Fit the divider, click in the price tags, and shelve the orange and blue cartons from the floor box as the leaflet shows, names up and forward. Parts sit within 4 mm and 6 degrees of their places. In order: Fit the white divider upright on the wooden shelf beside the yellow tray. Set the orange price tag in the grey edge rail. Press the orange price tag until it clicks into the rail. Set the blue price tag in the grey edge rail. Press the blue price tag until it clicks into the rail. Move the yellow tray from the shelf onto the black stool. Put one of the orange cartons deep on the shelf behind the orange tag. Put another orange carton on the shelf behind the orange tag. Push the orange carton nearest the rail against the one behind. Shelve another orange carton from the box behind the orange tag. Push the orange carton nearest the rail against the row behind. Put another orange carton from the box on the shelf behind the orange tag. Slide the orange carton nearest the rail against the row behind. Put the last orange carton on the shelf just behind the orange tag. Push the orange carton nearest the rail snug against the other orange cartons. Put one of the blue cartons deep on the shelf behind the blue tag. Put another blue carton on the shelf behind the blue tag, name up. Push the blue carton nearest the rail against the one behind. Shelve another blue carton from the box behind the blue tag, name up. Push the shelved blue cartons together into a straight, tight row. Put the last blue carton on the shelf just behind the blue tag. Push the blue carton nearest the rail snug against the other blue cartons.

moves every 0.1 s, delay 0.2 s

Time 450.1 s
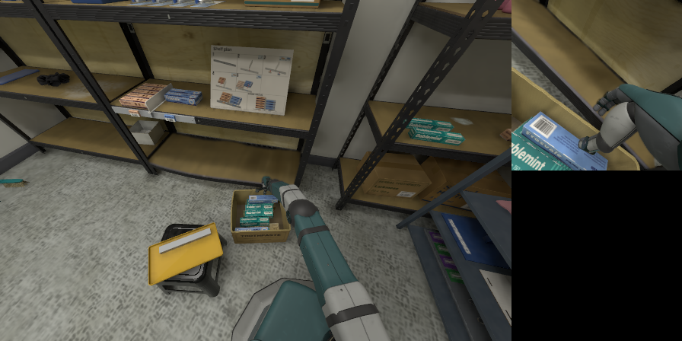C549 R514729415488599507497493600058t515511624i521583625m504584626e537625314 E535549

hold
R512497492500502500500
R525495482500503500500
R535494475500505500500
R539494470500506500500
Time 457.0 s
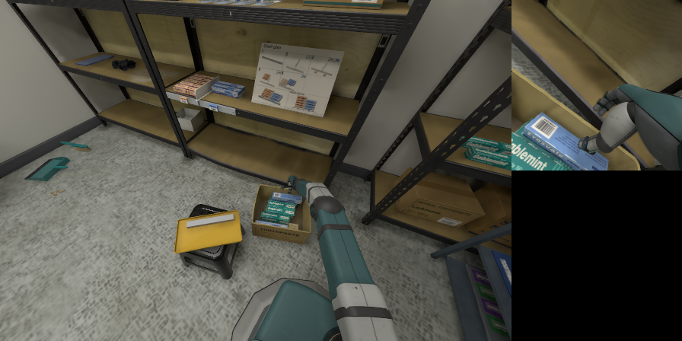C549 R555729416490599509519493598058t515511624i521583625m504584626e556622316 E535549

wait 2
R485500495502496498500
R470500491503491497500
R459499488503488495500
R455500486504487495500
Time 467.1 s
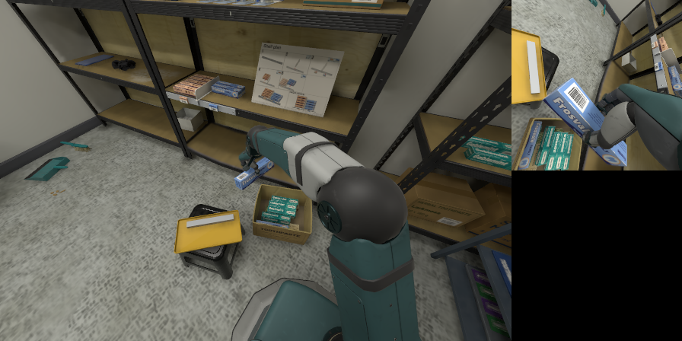C549 R494634370532595496431526567035t514522625i521571625m504572625e532548278 E535549

R472456479497491497500
R472457479496491497500t502513497i499492499m501495498
R472457479496491497500
R473458480497491497500
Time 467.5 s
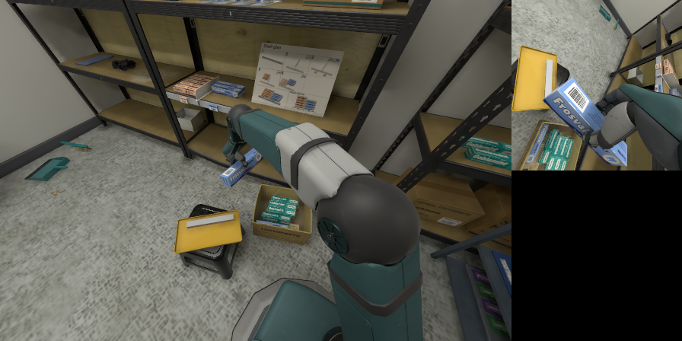C549 R482615361537593497424532556035t514522625i521571625m504572625e529545273 E535549

R477464483497493498500
R481472486498494498500
R489484492
hold
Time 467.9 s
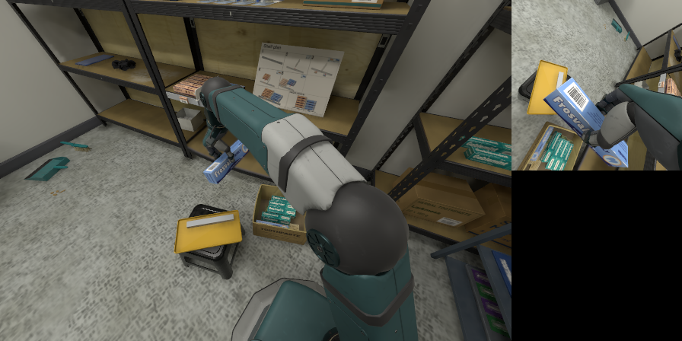C549 R473600354540592497419537545035t515522624i521572625m505572625e525546271 E535549

hold
hold
hold
B498500498
B493500493
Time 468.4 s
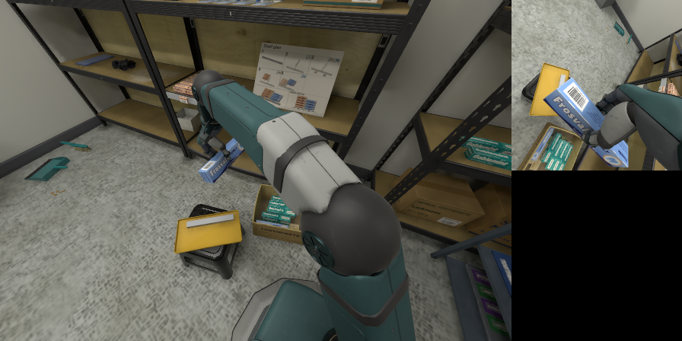C549 R472598353540591498419537545035t515522624i521572625m505572625e525546271 E535549

B488500486
B483500480
B479500475
R501499500 B474501470
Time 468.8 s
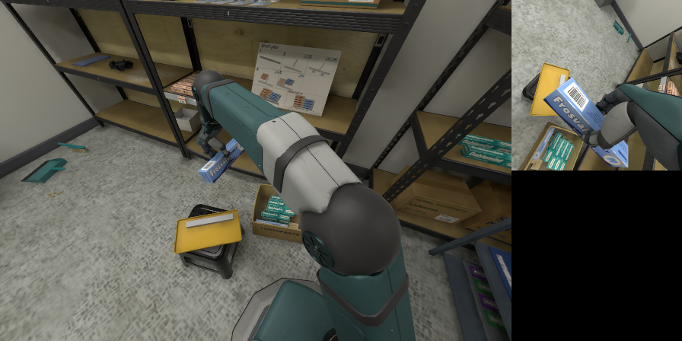C549 R472598353540591498419537545035t515522624i521572625m505572625e525546270 E535549

B470501464
B465501460
B461502456
B456502450
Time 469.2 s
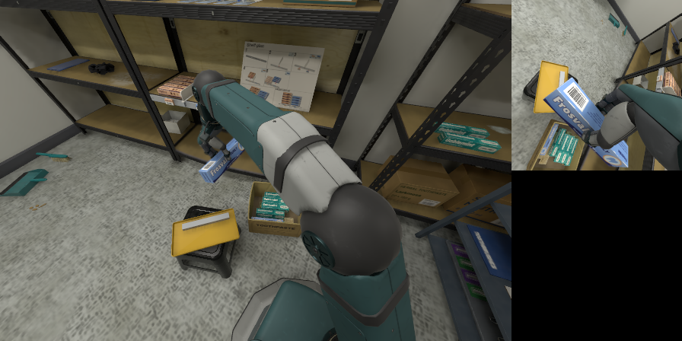C549 R472599353540591498419537545035t515522624i521572625m505572625e525546270 E535549

B453502447
R500499500 B449503443
B445503437
R501499500t500512497m500495499 B442504434
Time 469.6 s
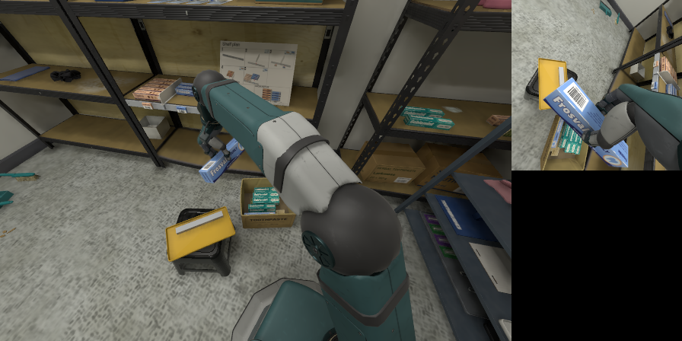C549 R472598353540591498419537545035t515522624i521572625m505572625e525546269 E535549

B439504431
B436504428
B434505426
B432505423
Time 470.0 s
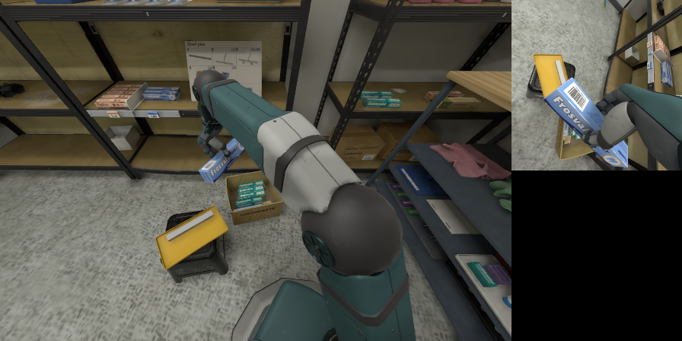C549 R472598353540591498419537545035t515522624i521572625m504572625e524546269 E535549

B430505421
R500499500 B428506420
B426506416
B426506417
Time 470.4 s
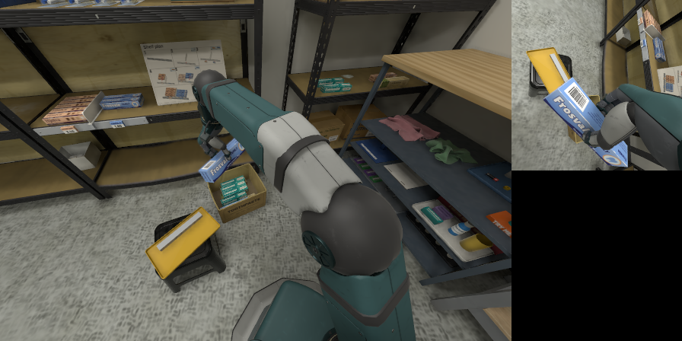C549 R472598354540591498419537545035t515522624i521572625m504572625e525546271 E535549

B425506416
B425507415
B424507414
B424507416
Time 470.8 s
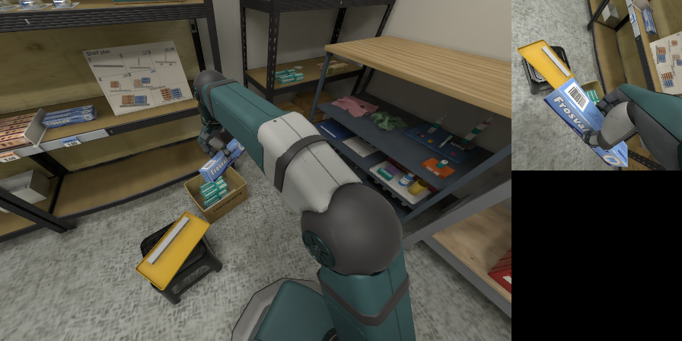C549 R472598354540591498419537545035t515522624i521572625m504572625e524546269 E535549

B425506417
B426506418
B427507418
B429507419
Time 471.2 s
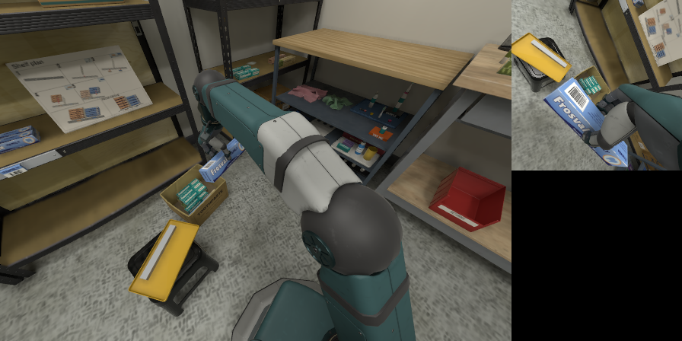C549 R472598354540591498419537545035t515522624i521572625m504572625e525546271 E535549

B431506423
B432506427
B434505428
B438505432
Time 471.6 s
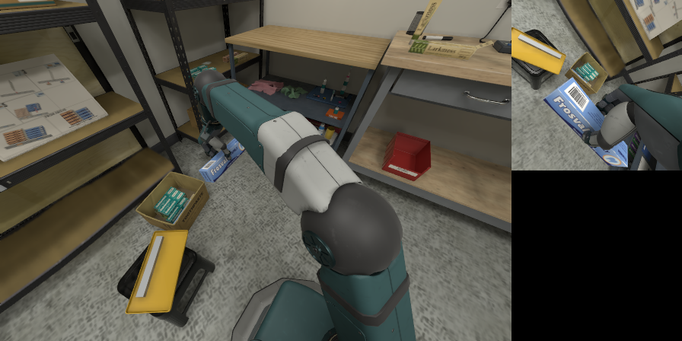C549 R472598354540591498419537545035t515522624i521572625m504572625e525546271 E535549

R500500500 B441505436
B443504440
B446503446
B450503449
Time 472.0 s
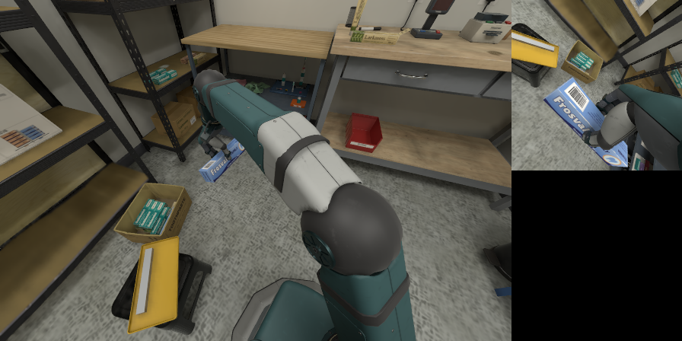C549 R472599353540591498419537545035t515522624i521572625m504572625e525546269 E535549

B454503452
B459502457
R500499500 B463502463
R500499500 B467501468
